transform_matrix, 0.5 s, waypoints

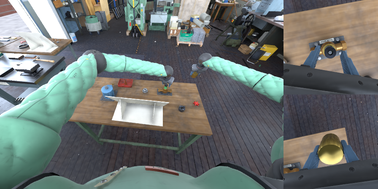R 900 -547 1026, 34 -13 -93, -15 -99 8, 53. L 834 -273 967, 30 -20 -93, -56 -83 0, 52. Head -3 49. Camera 146 -13 1635, 65 -3 -76, -5 -100 0
right matrix: 0.927 -0.152 0.342 0.900 -0.114 -0.985 -0.129 -0.547 0.356 0.081 -0.931 1.026; gripper: 0.053
left matrix: 0.775 -0.556 0.302 0.834 -0.518 -0.831 -0.202 -0.273 0.363 0.001 -0.932 0.967; gripper: 0.052
head: -0.046 0.850

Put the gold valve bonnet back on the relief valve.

right matrix: 0.964 0.024 0.265 0.880 0.045 -0.996 -0.072 -0.456 0.263 0.081 -0.961 1.039; gripper: 0.042
left matrix: 0.813 -0.487 0.320 0.841 -0.454 -0.873 -0.176 -0.204 0.365 -0.002 -0.931 1.016
